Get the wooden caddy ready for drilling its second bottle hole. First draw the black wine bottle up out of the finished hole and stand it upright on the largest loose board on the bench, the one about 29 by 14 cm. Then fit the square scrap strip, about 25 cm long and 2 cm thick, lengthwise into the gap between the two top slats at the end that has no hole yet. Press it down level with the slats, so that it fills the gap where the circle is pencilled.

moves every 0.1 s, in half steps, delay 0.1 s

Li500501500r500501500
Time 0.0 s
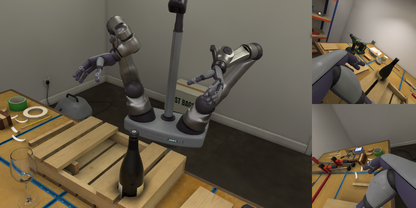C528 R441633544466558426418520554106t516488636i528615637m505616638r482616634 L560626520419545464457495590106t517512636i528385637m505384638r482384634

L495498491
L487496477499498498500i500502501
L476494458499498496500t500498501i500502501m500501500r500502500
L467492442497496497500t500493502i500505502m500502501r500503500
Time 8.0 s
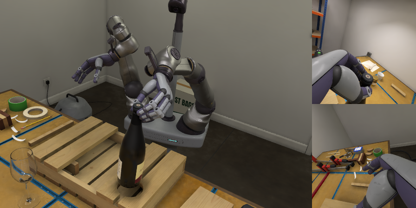C528 R437635545467563430418518554105t516492637i528612638m506614638r483613634 L503608435433553447443510582022t517467636i524427638m506429637r487431634

R463528499521496494500t500505500i500496500m500495500r500496500 L544498492500494500500
R456530502523494493500i499494499m500492500r500495500 L557494491500492500500
R453534501525494493500t500498499m500495500r500495500 L570496486500490500500
R451534501527496492500t500502500i500495500m500493500r501493500 L577500484500488500500
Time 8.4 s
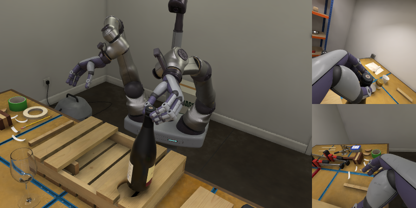C528 R430642545472574438417514554092t517498637i528606638m506607638r483608634 L512608433436553444440510579022t517467636i524427638m505429637r487431634

R451534501527496492500t500504500i499495500 L583506481502486499500
R451534501525496493500t500506500i499491500m500493500r501493500 L584510483502486499500
R451534501525496493500t500510500i499490500m500490500r501490500 L585516483502486499500
R451536499527496492500t500506500i500497500m500497500r501494500 L587520482500488500500
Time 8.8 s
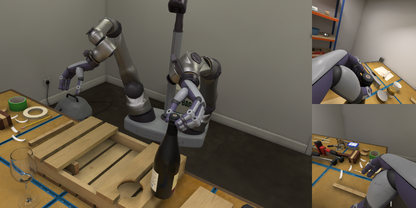C528 R418651546480587456415508553076t517505637i527596638m505598638r484598634 L533612427443554438431510572022t516467636i524427638m505429637r487431634

R451536499528496494500t501518499i499491500m500494499r500495500 L582526484500488500500
R454540498526496495500t500501500i500496500m500496500r500497500 L578530485502488499500
R457552499525496493500t500503500i499491500m500491500r501492500 L565532486502490499500
R463562497523496493500t499502500i500495500m500489501r501489500 L558534489500490500500
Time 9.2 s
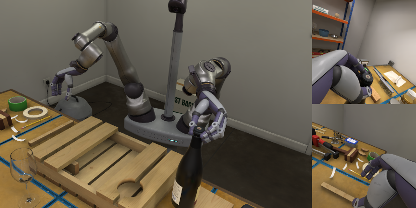C528 R408661547487595473414502551061t517513637i526589638m506591638r485591634 L549619423449555434425510566022t516467636i524427638m505429637r487431634

R473568497516496496500t500504500i500495500m500495500r500495500 L546532491500492500500
R488566496510498498500i500496500m500495500r500496500 L538526494500494500500
R497558497t500503500 L527516498
R501546497502500499500t500504500 L519512499500498500500
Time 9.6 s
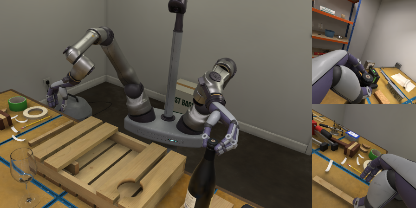C528 R404674546490598482413500549050t517517637i525583638m505584638r485584634 L557625421452555431423511562022t516467636i524427638m505429637r487431634

R502532499t500507499i500495499m500498499 L511508500
R504522499t501512498i499492499m500496499 L504506500
R502510499t500501500i500501500m500501500 L503500503
Rt499497501m500501501
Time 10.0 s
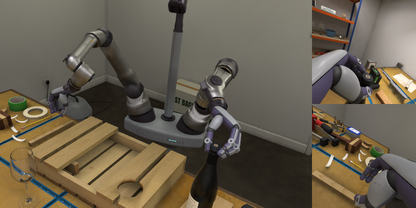C528 R405680546490598482413500549036t517526636i525577637m506580637r485583634 L559628421453555431422511562022t517467636i524427638m506429637r487431634

hold
hold
Rt500499500
hold
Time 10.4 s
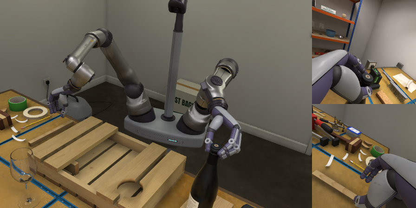C528 R405680546490598482413500549044t516522637i525582638m505582638r485583634 L559628421453555431422511562022t517467636i524427638m505429637r487431634

hold
hold
L501500502
L501506502
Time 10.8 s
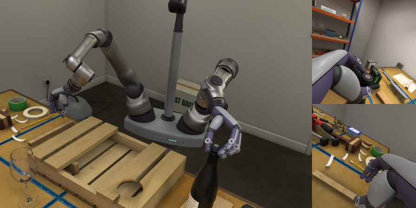C528 R405680546490598482413500549044t516521637i525582638m505582638r485583634 L559628421453555431422511562022t517467636i524427638m505429637r487431634

L501508502
L501506504
L501504504
L501508502t507475491i499515495m500508497
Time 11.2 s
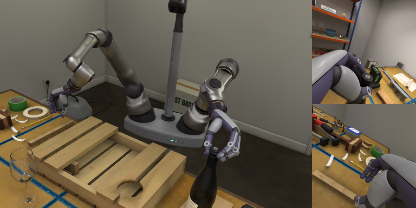C528 R405680546490598482413500549044t516521637i525582638m505582638r485583634 L559631421453555431422511562022t517467636i524427638m505429637r487431634

L499506503t502491498i500505499m500503499
L497504503t499500500i500499500m500499500
L495504504t499501500i500499500m500498500r500498500
L495504504t500501500i500498500m500498500r500497500
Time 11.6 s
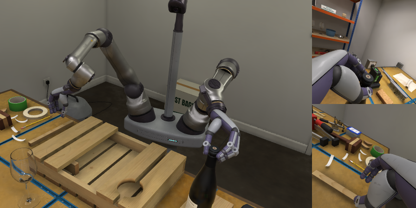C528 R405680546490598482413500549044t516521637i525582638m506582638r485583634 L558631421453555431422511562026t517469637i525426638m505428638r487431634

L497504503t500501500i500498500m500497500r500497500
L497502503t500506499i501495500m500495500r499493500
L497502503t499512499i501490500m500489500r499489500
Lt499518499i501485500m500485500r499485500
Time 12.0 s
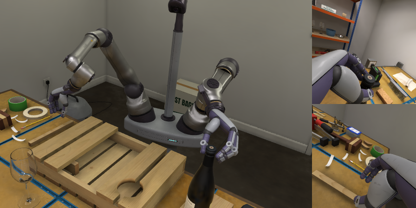C528 R405680546490598482413500549044t516521637i525582638m506582638r485583634 L557632422453555431422511562036t517475637i525422638m506423638r486425634

L498500501t499522498i502483500m500483500r498483500
Lt500513500i501489500r499486500
Lt500504500i500496500
L500500500t500497501
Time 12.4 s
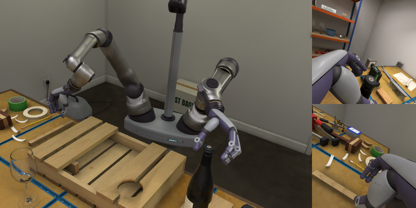C528 R405680546490598482413500549044t516521637i525582638m505582638r485583634 L557632422453555431422511562075t516496636i527404638m506405638r484406634

hold
R500502500t500501500i500499500m500499500r500498500 L501498502
R500514500 L507490512
R499528498t500502500i500498500m500499500r500498500 L516480526
